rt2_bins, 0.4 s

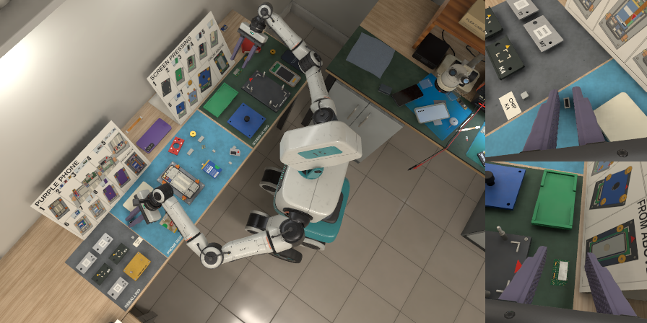R 492 -462 869, 20 62 -76, 95 -30 0, 56. L 673 382 799, 45 48 -75, 73 -68 0, 20. Base. Camera 274 526 2499, 3 -31 -95, -94 -32 8

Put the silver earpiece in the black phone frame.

0 128 128 128 128 128 128 144 128 128 128 128 128 128 255 128 128 128
